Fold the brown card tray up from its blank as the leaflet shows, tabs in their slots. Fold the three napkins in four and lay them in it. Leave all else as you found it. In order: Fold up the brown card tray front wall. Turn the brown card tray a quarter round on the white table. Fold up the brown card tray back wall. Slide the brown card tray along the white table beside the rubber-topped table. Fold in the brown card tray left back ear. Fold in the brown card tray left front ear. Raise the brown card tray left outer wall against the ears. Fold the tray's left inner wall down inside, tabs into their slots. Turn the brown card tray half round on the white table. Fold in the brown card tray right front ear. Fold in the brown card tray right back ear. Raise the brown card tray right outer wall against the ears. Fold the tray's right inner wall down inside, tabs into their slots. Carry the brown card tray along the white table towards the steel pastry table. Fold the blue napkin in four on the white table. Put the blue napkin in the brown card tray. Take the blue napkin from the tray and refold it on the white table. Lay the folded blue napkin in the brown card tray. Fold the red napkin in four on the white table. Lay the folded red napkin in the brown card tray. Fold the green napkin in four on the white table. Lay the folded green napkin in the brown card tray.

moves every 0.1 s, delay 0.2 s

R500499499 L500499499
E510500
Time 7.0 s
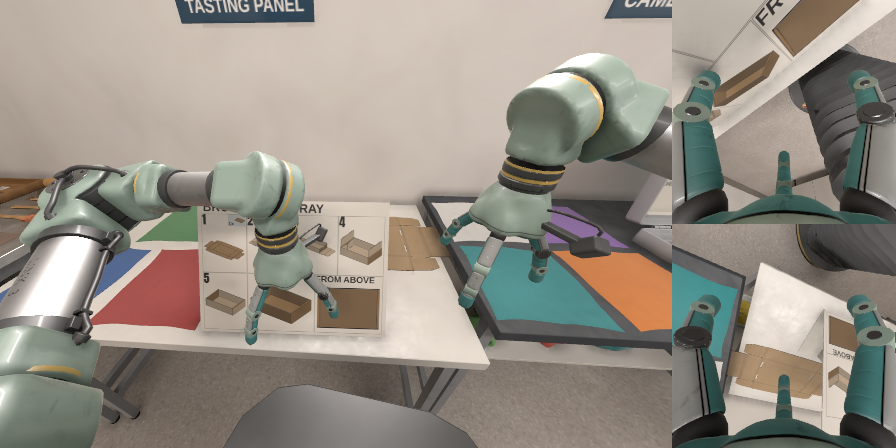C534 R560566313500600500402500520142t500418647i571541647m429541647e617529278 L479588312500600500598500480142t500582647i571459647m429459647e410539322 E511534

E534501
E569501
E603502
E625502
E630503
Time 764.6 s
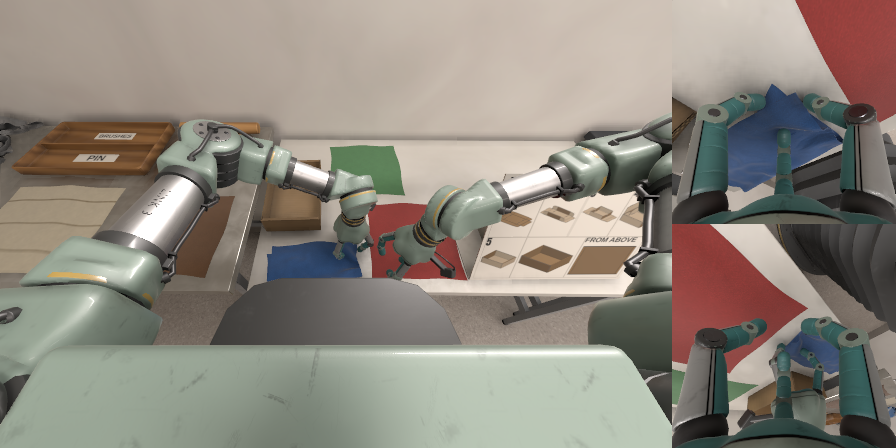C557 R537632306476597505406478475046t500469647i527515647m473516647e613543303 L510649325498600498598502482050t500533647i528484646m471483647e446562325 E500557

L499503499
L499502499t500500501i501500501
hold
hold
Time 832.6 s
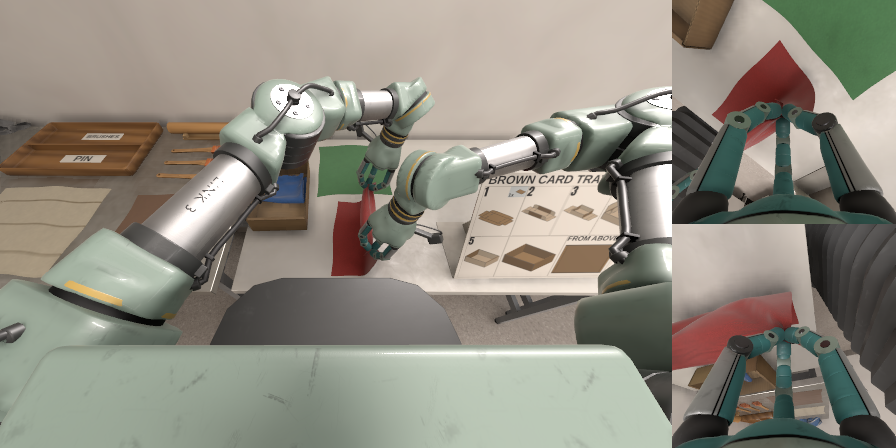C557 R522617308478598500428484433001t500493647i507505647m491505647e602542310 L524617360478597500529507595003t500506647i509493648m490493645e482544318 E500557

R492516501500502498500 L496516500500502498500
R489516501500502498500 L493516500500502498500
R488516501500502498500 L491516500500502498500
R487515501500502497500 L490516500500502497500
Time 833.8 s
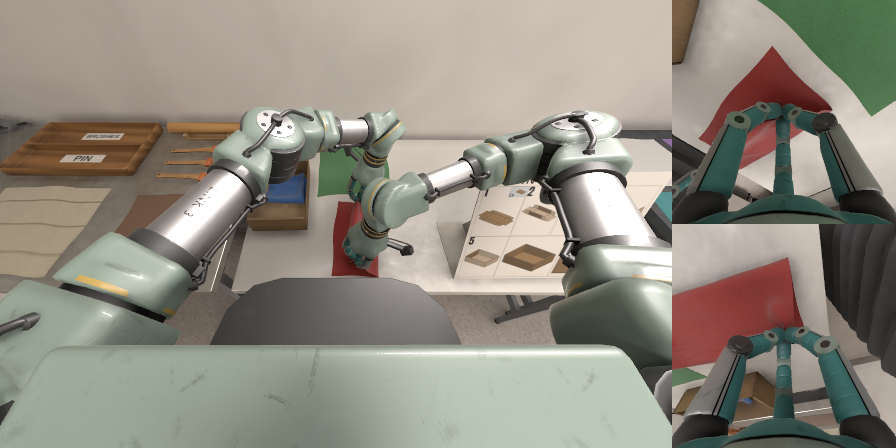C557 R514635310485599500424489437001t500493647i507505647m491505647e589554317 L519635361485599500535506594003t500506647i509493648m490493645e474555321 E500557

R488513500500500497500 L488512500500500497500
R488512500500500497500 L488512500500500497500
R488512500500500497500 L488512500500500497500e484514500
R489511500501500497500 L488511500500500497500
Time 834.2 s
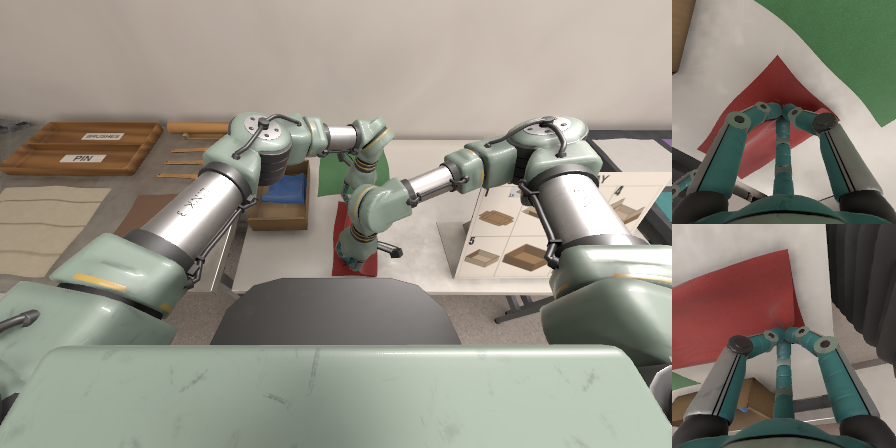C557 R510640311488599500423491437001t500493647i507505647m491505647e582557319 L515640362488599500535505594003t500506647i509493648m490493645e469557322 E500557

R492508500 L492508499
hold
L499500498501500499500
hold
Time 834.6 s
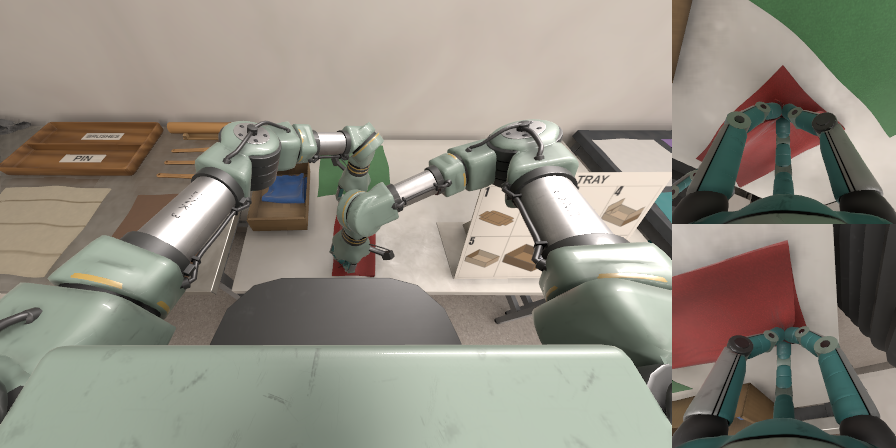C557 R507644311491600501423494437001t500493647i507505647m491505647e577560321 L512644362491600499535504594003t500506647i509493647m490493645e464561323 E500557

hold
L499498499500500500500
hold
hold
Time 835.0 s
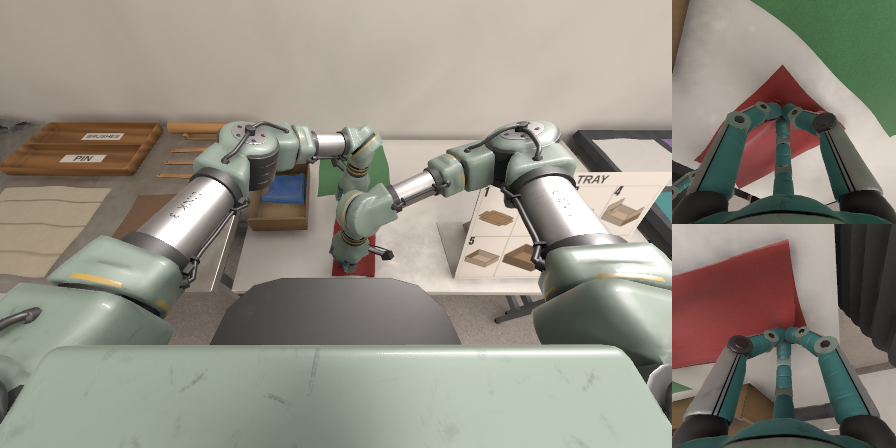C557 R507644311491600501423494437001t500493647i507505647m491505647e576560321 L512644362491600500535503594003t500506647i509493647m490493645e463561323 E500557

hold
Rt500512493i485490489m517491489 Lt500487492i484511489m511508493
Rt500500497i497497495m505497495 Lt500500497i496505495m502503497
Rt500486499i511505498m491505498 Lt500515499i509497498m491496500
Rt500482500i515508500m486508500 Lt500520500i514494500m487494502
Rt500483501i516510501m485509501 Lt500519500i515492501m487493502
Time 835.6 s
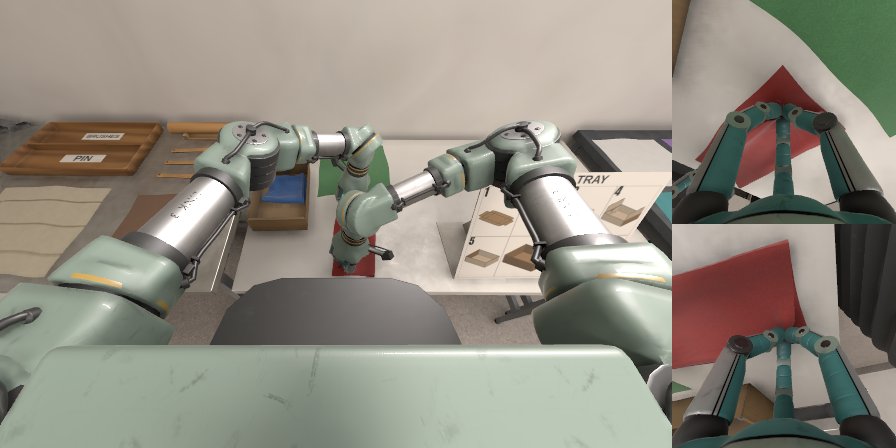C557 R507644311491600501423494437002t500492647i507505647m491505647e576560321 L512644362491600500535503594003t500506647i509493647m490493645e463561323 E500557

Rt500492500i509506501m491505501 Lt500509500i509495501m493496501
Rt500498500i503502500m497502500 Lt500502500i503498500
hold
hold
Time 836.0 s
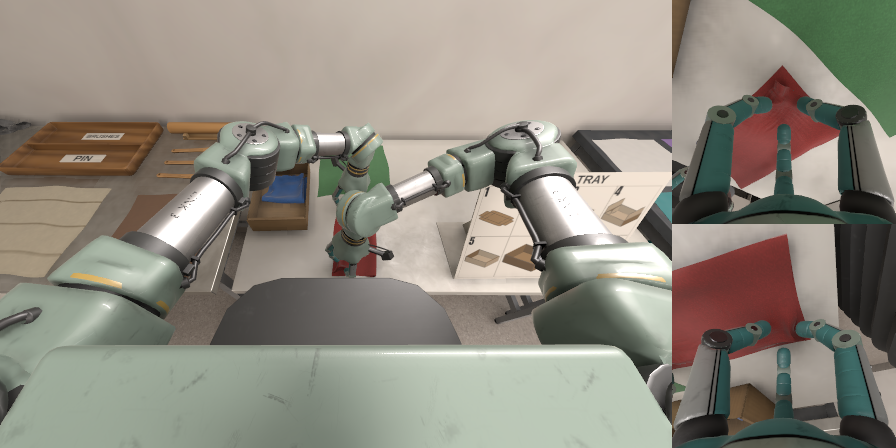C557 R507644311491600501423494437036t500474647i522513646m478512646e576560321 L512644362491600500535503594036t500527646i522487646m478487646e463561323 E500557

hold
R499492499t500498500i502501500m499501500 L499491498t500502500i501499500m499499500
R500485499e502493500 L498484498
R501478501 L498478499
R505477503500501500500 L497479499t500503500i503499500m497499500
R510477507500504501500 L496482499500500497500t500502500
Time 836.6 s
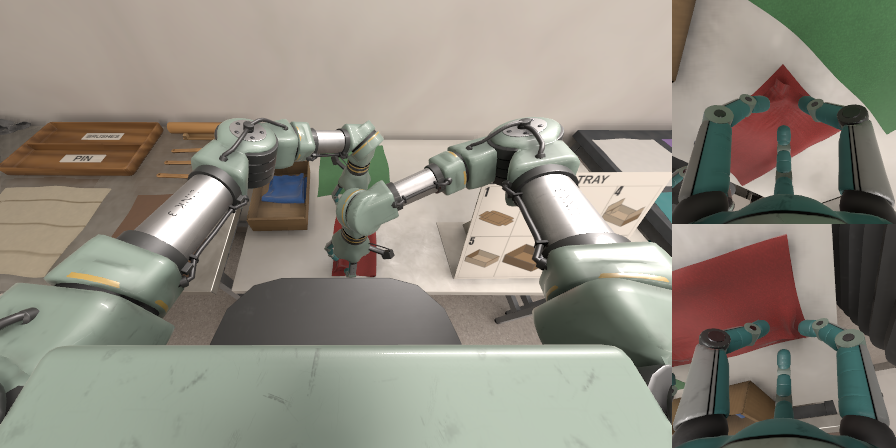C557 R507641311491600501423494436039t500472647i524514646m476514646e576559321 L512641362491600500535503594039t500528647i524486646m477486646e462560323 E500557

R516479511500507502500 L494485498500500494500i502499500
R522479515500509503500 L492487499500500492500
R526481518500510503500 L490489498500500491500
R528481520500510503500 L489490499500500491500
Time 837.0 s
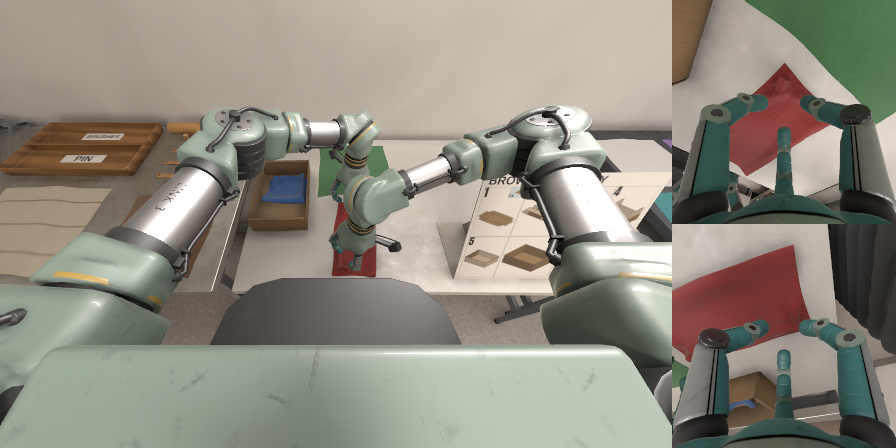C557 R510635314490599501420493440040t500472647i524514646m476514646e581554320 L511636362495600500535502594043t500530647i526485647m474485646e459556324 E500557

R526482519501510502500 L490491498500500491500
R519486514 L492493499
L496496498500500496500
R503497501500501500500
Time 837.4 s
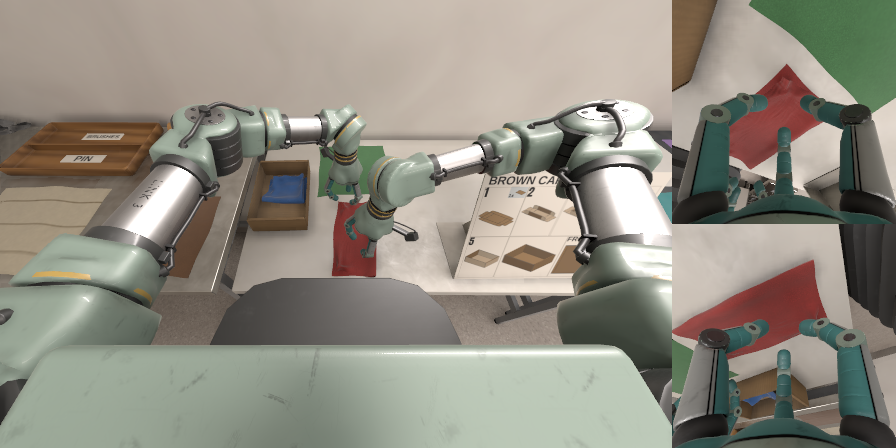C557 R519629320487599503414490450040t500472647i524514646m476514646e592549316 L508633362505600500535498594044t500530647i526485647m474485646e448555325 E500557

R500499499
hold
hold
L499508501500500502500t500499500i499500500m501500500
L500518504499500503500
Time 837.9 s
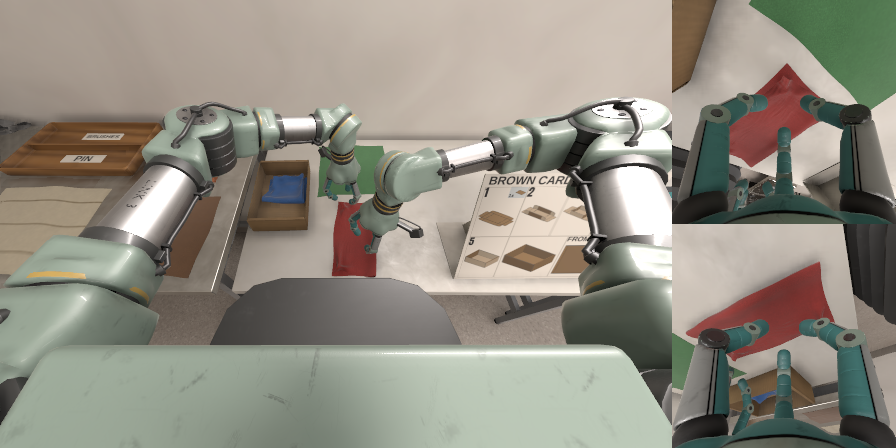C557 R521628322487599503413490451040t500472647i524514646m476514646e595548315 L508633362507600500535498594044t500530647i526485647m474485646e446556325 E500557

L501525505499500504500
L502526505499500504500
L501523504
L500521502500500502500
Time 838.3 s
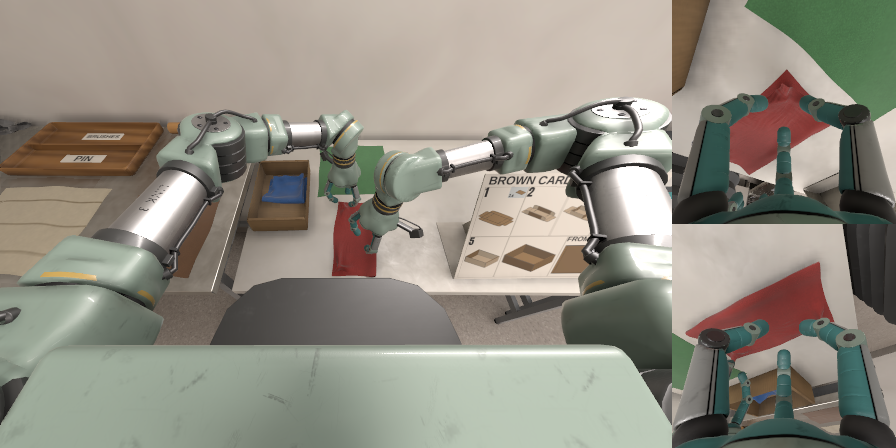C557 R521628321487599503413490451040t500472647i524514646m476514646e595548315 L508638364504600499535500594042t500529647i525485646m475485646e449558325 E500557

L499517501
L498515500
L498509499
L499504499
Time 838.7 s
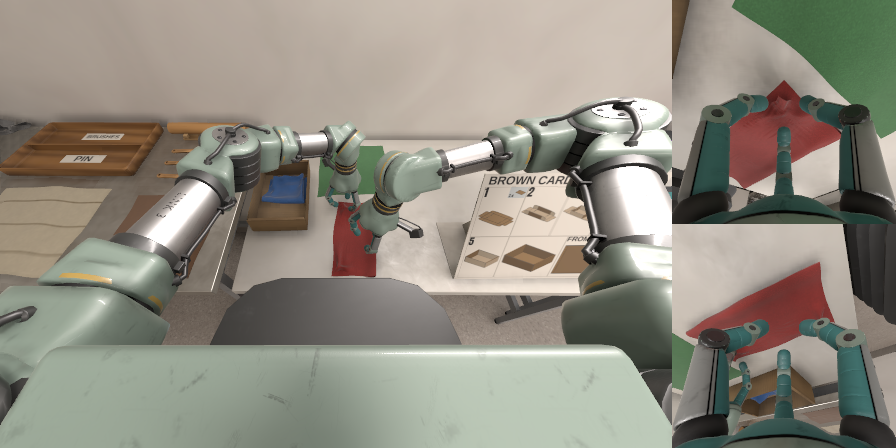C557 R521628321487599503413490451040t500472647i524514646m476514646e595548315 L508646365502600498535501594042t500529647i525485646m475485646e454563324 E500557

hold
hold
hold
L499499498
L499500498
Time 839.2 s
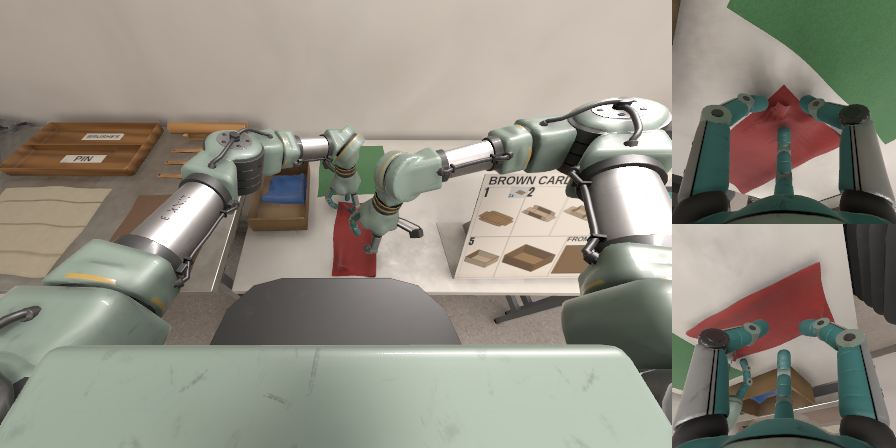C557 R521628321487599503413490451040t500472647i524514646m476514646e595548315 L508648365502600498535501594042t500529647i525485646m475485646e455565323 E500557

L499502498
L499503499
L499503499
L499503499
L499503498
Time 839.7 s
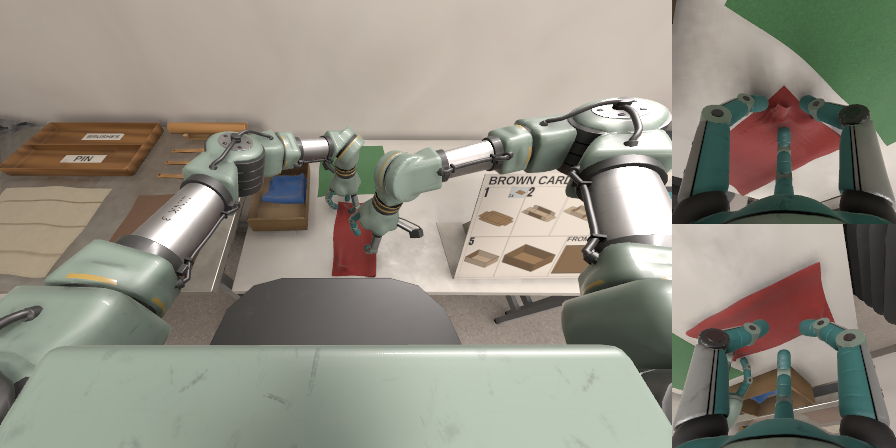C557 R521628321487599503413490451040t500472647i524514646m476514646e595548315 L508649365502600498535501594042t500529647i525485646m475485646e456566323 E500557

Lt500501500
L499502498
hold
Li500501501m500501501
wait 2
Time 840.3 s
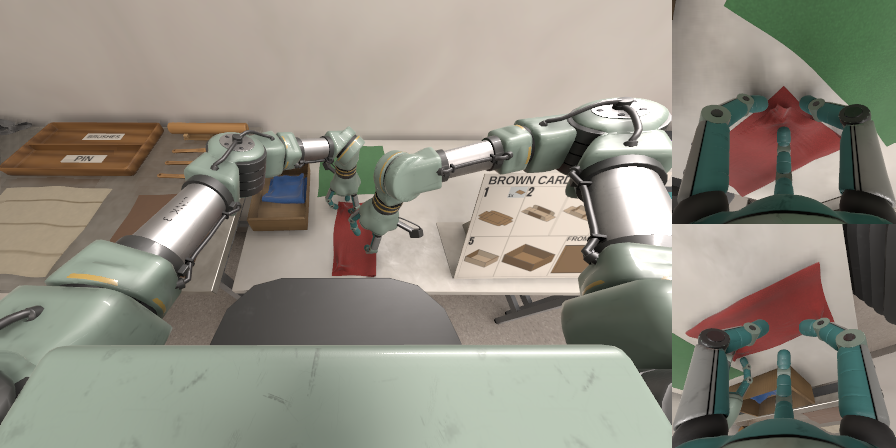C557 R521628322487599503413490451040t500472647i524514646m476514646e595548315 L508649365501600499535501594042t500529646i525485646m475485646e456566323 E500557

Lt500496500i496503500m504503500
hold
L499501498t500495500i496503500m504502500
Lt500495500i496502500m504502500
L498501498i496502500m504502500
Lt500495500i496502500
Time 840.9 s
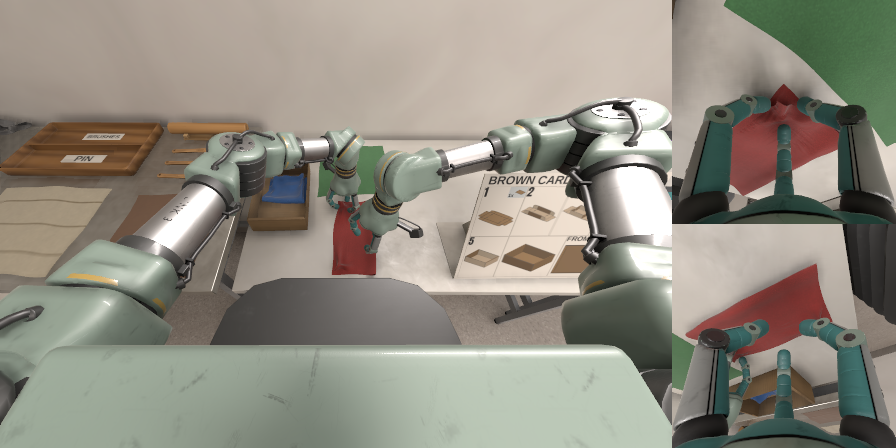C557 R521628322487599503413490451040t500472647i524514646m476514646e595548315 L508649365501600498535501594034t500525646i522487646m479488646e456566323 E500557

Lt500496500i496502500m504502500
Lt500496500i496502500
L499502498t500496500i496502500m503502500
Lt500496500i496502500m503502500
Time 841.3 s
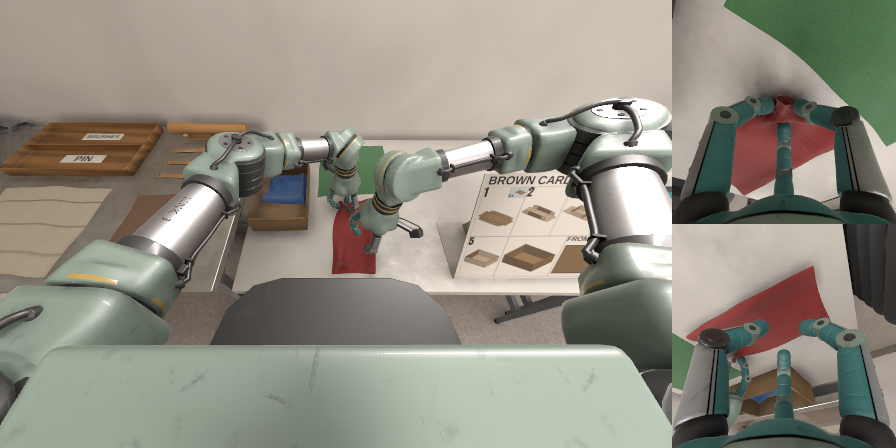C557 R521628322487599503413490451040t500472647i524514646m476514646e595548315 L508649365502600499535501594025t500520646i518489646m482490646e456566323 E500557

Lt500496500i496502500
Lt500496500i496502500m503502500
Lt500495500i496502500
Lt500495500i496502500m503502500
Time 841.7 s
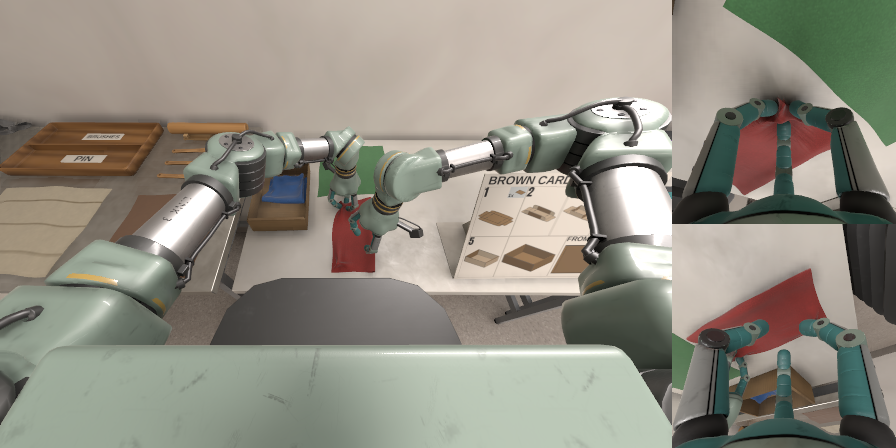C557 R521628322487599503413490451040t500472647i524514646m476514646e595548315 L508649366502600499535501594016t500515646i514492646m486491646e456566323 E500557

Lt500495500i496503500m503503500
Lt500495500i496503500m503502500
Lt500495500i496503500m503502500
Lt500495500i496503500m503502500
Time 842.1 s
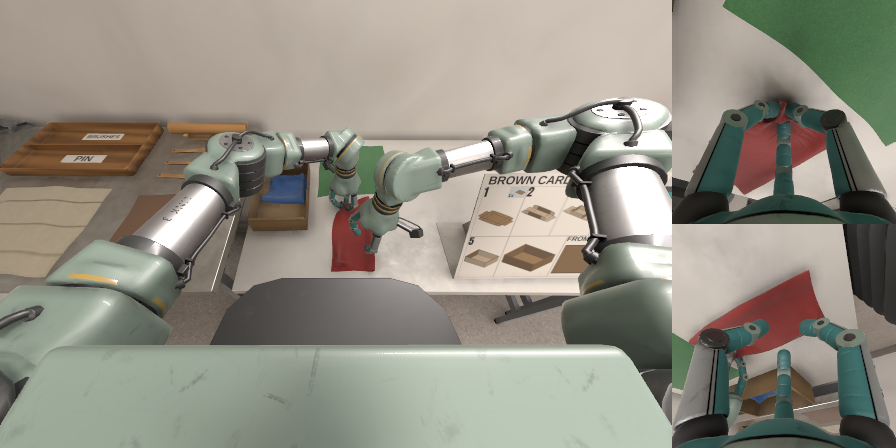C557 R521628322487599503413490451040t500472647i524514646m476514646e595548315 L508649366502600499535501594008t500510647i510494646m488493646e456566323 E500557

L498502497t500494499i495503499m504503500
Lt500499499i494504499m505504500
Lt500497498i497502498m502502499
Lt500491495i491506494m508505495
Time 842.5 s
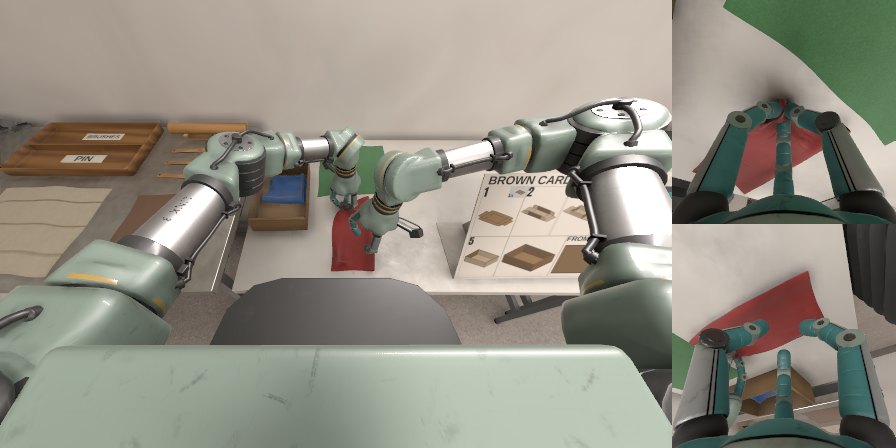C557 R521628322487599503413490451040t500472647i524514646m476514646e595548315 L508649366502600499535500594005t500508648i509494648m489493647e456566323 E500557

L498502498t500485493i485508490m514508491
Lt500482491i481511487m518511488
Lm517511489
hold
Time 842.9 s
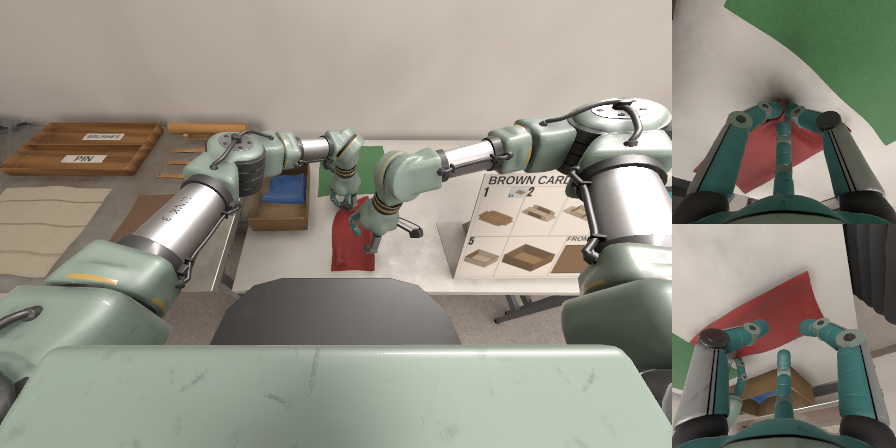C557 R521628322487599503413490451040t500472647i524514646m476514646e595548315 L508649366502600499535501594003t500508647i508495647m491494647e456566323 E500557

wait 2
R502500509501493500500t500502499i498499499m502499499 L497501497501500495500
R506501519502486500500t500506498i492495497m508496497 L496500497502500490500
R509501527503481500500t500502499i498498499m503499499 L495499496503499486500
R509501529503479500500t500505499i493496498m507496498 L494498497504499485500
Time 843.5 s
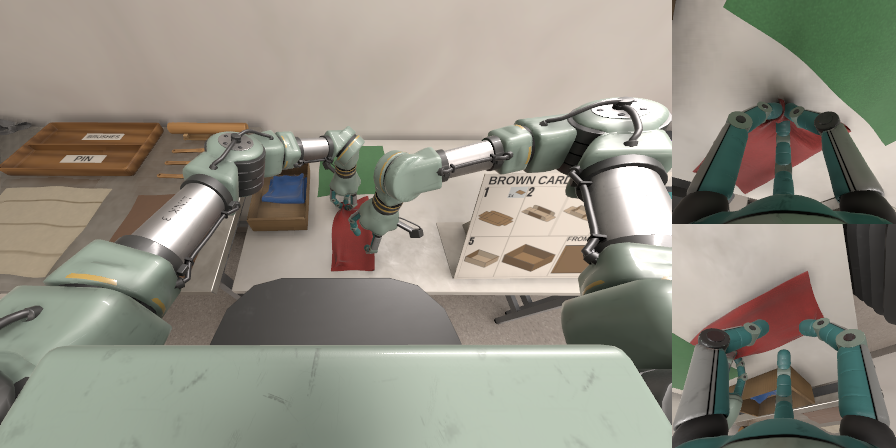C557 R521628322487599503413490451039t500472647i524514646m476514646e595548315 L508649365502600499535500594003t500507648i508495647m491493647e455566323 E500557

R509501529504479499500t500497502i503502502m497501502 L494498496504498484500
R509502529504479499500t500502500i497498500m503498500 L495497497504498484500
R510502529504479499500t500497501i504502502m495502502 L495496497504498484500
R510502529503479499500 L496496498504499484500t500486493i483510490m514510491
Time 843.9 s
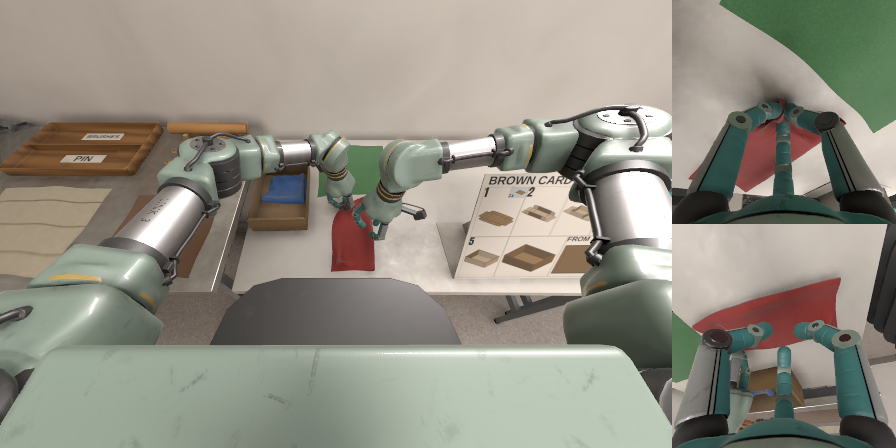C557 R524629331486599503427492432028t500477645i519511645m482511645e598550313 L507648365518598503533491594003t500507648i508494647m491493647e442568323 E500557

R509502529503479499500t500498501m496502501 L495496498505499484500
R507502528503479499500i500500501m500501500 L496496498505499485500t500485492i483511489m515510490
R504504527503479499500t500504499i494497498m506497498 L496496498503499489500
R502506525502480498500t500501500i499500500m501500500 Li482511488
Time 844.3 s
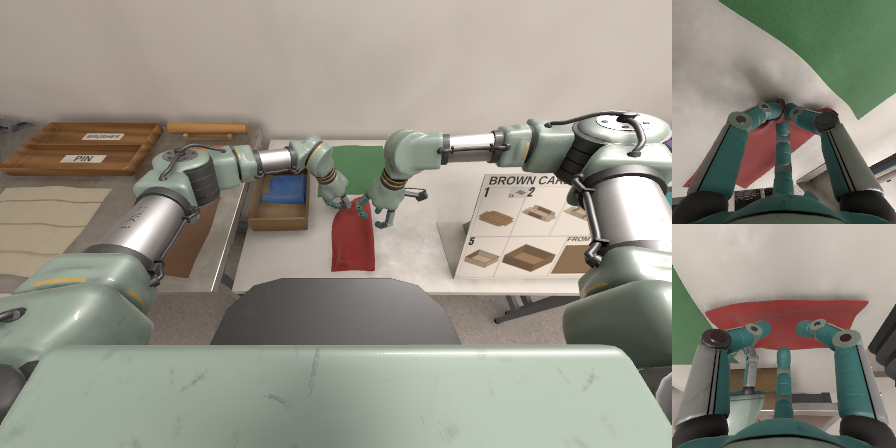C557 R528630341486599503445495416034t500474646i522512646m478512646e598552313 L507647365535593508529481594003t500507648i508494648m491493647e430573321 E500557

R500507523501480497500t500501500 Lm516511490
R498508522501480497500 Lt500484491
R497508522500480497500 Li481512487m516511489
R496508522500481497500
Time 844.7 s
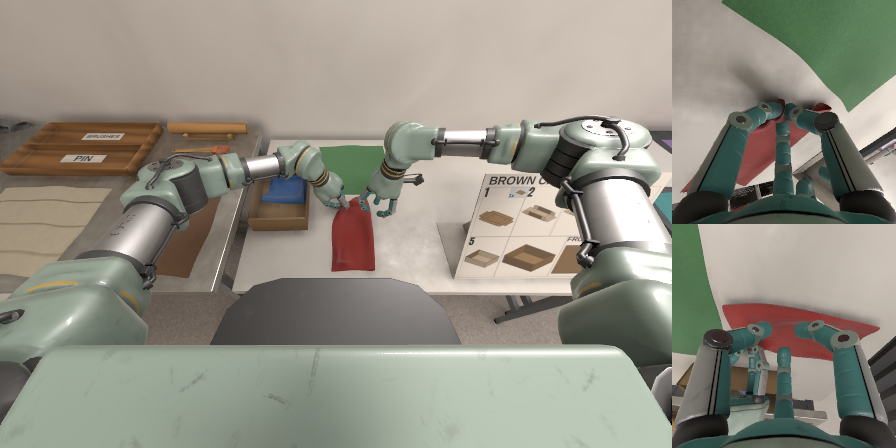C557 R529632350487599502466498406031t500476646i520512646m480512646e596555314 L506647365544589510526476593003t500507648i508494648m491493647e425576318 E500557

R496508522500481496500
R496508521501481496500
R496508521501481497500
R497508521501481497500
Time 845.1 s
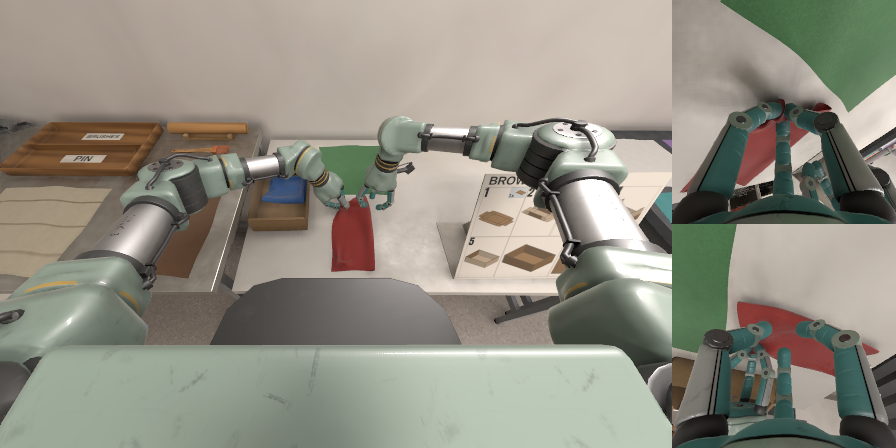C557 R529635358491600499488498401032t500476646i521512647m479512646e589558317 L506647365544589510526476593003t500507648i508494648m491493647e425576318 E500557

R497507522501481497500
R497508520500481497500
R498505514500487498500
hold
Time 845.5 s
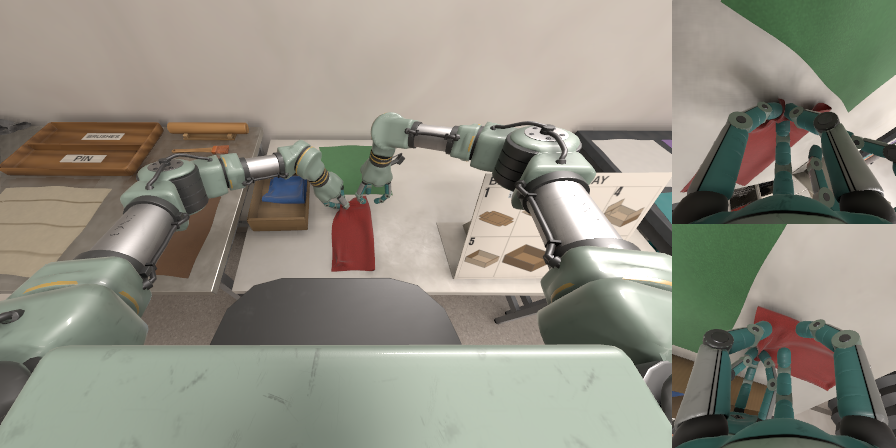C557 R528638364494600498507499400032t500476646i521512647m479512646e581561319 L506647365544589510526476593003t500507648i508494648m491493647e425576318 E500557

R500499501501498499500
hold
hold
hold
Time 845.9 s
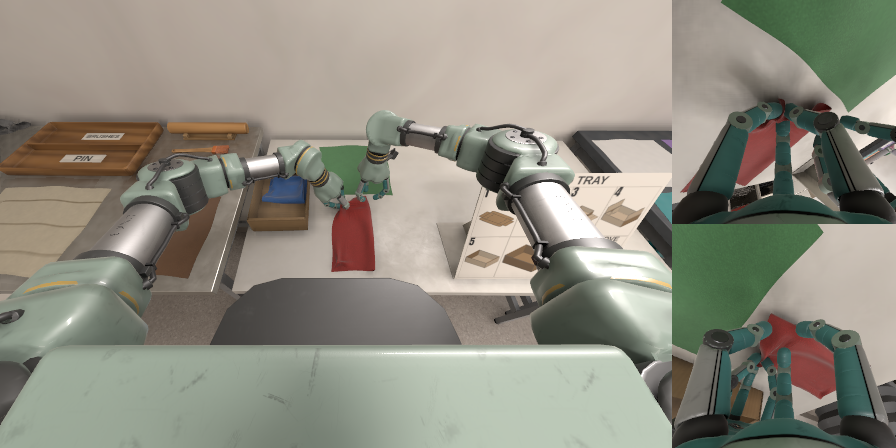C557 R527640369497600497521498402032t500476646i521512647m479512646e576563320 L506647364544589510526476593003t500507648i508494648m491493647e425576318 E500557

hold
hold
R499498499
hold
hold
R500498499
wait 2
